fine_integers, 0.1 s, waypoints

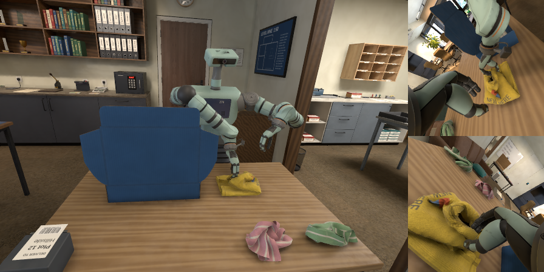R 504 34 63, 0 0 -100, 100 0 0, 27, tips 13 19 105, 18 59 105, 4 59 105. L 486 187 193, 0 0 -100, -50 86 0, 29, tips 12 -19 105, 18 -60 105, 3 -60 105. Base. Camera 1314 -241 566, -93 14 -35, 13 99 5
50428,3369,6337,-22219,-22164,-15,2695,1282,1943,10453,1761,5865,10487,369,5931,10509,48559,18741,19292,-8173,30303,38,2854,1237,-1881,10461,1794,-6008,10507,326,-5982,10528,0,0,0

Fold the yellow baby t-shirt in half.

50451,3421,6412,-22153,-22107,3,2699,1287,2091,10452,1758,5871,10484,368,5834,10507,48555,18735,19267,-8108,30325,36,2849,1268,-1737,10376,1790,-6060,10510,348,-6067,10493,-10,-1,0
